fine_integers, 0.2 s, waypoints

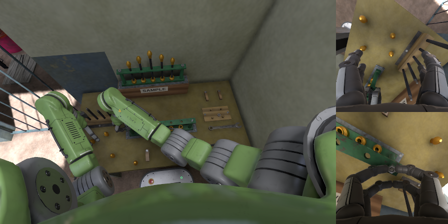R 406 174 122, -1 0 -100, -48 88 1, 11, tips 19 -14 131, 18 13 130, -18 8 128, -18 -7 128. L 385 353 162, 0 0 -100, 88 47 0, 126, tips 18 74 147, 18 -74 147, -18 -73 147, -18 74 147. Base. Camera 94 -5 878, 43 -5 -90, -11 -99 0
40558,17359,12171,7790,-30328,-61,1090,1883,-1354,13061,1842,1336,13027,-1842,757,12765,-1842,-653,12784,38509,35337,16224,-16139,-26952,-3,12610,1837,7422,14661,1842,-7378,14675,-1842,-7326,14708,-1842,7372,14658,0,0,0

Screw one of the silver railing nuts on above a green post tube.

40666,16541,12171,234,-31368,-51,0,1862,-902,12768,1842,609,12686,-1842,813,12799,-1842,-577,12731,38525,35362,16174,-16132,-26918,-27,12610,1837,7414,14619,1842,-7373,14709,-1842,-7363,14693,-1842,7381,14694,12,-22,-1
